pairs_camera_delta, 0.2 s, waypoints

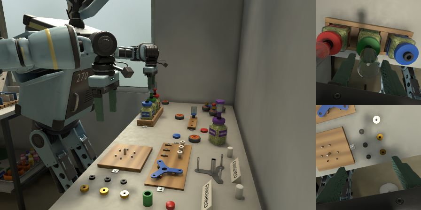R -159 23 728, 0 96 29, -24 29 -93, 80. L -39 -111 1403, 0 96 28, -29 27 -92, 46. Base. Camera 494, 0 -96 -28

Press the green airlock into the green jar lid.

R: position x=+0 y=+1 z=+0 rotation rx=+0.0 ry=+0.0 rz=+0.1 | L: position x=+0 y=+1 z=+0 rotation rx=+0.1 ry=+0.0 rz=+0.1 | base forward=+0 left=+0 turn_left=+0.0
